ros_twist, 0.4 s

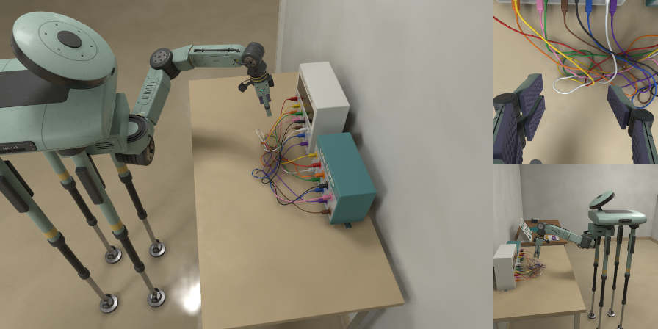R 731 178 210, 24 0 -97, 1 -100 0, 70. Base. Camera 493 -907 1175, 9 63 -77, 99 -14 0

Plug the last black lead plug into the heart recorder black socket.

finished: true
